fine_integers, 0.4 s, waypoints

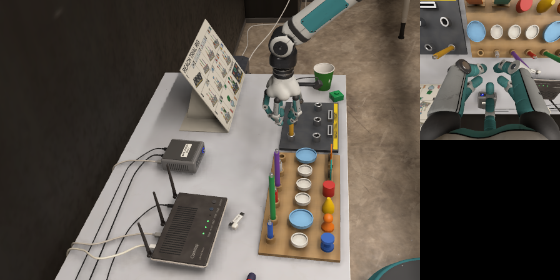R 581 -50 221, 1 0 -100, 81 59 0, 31, tips 0 -24 146, 23 -7 147, 14 19 147, -14 19 147, -23 -7 147. Base. Camera 464 1168 1087, 22 -76 -61, -97 -20 -10
58066,-4972,22078,14136,27963,-2,3078,0,-2351,14634,2301,-718,14668,1366,1890,14653,-1375,1885,14662,-2285,-720,14674,0,0,0

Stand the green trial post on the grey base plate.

58834,10984,25277,14178,28030,38,3113,0,-2323,14641,2239,-732,14585,1353,1900,14623,-1361,1891,14635,-2232,-743,14627,-6,4,4
